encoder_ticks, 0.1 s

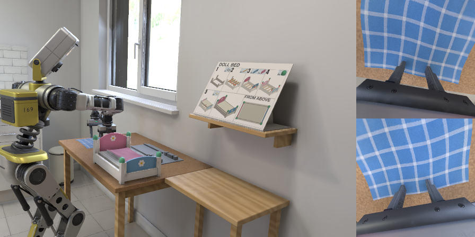R joints 82 5 -105 66 -90 67 -10, 498 26 23, 3 10 -99, 95 -32 0, 51. L joints 82 28 -103 56 -79 71 -83, 562 212 23, -4 -11 -99, -95 32 0, 51. Torso joints 368. Base. Camera -753 -1443 547, 80 57 -18, 59 -81 6
2985,2103,854,2797,1029,2808,1938,51,2979,2370,874,2682,1149,2856,1101,51,368,0,0,2048

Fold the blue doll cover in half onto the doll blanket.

2976,2099,850,2786,1024,2800,1934,51,2969,2357,876,2657,1150,2853,1088,51,368,0,0,2048
